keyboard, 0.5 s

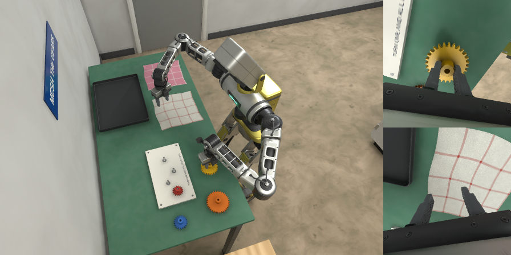R -176 1156 1056, 0 100 0, 71 0 71, 56. L 86 1186 647, -1 100 0, 89 1 46, 25. Base. Camera 1259, 0 80 60, 100 0 0

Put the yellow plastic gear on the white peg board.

L> a93 r19 s20 x25
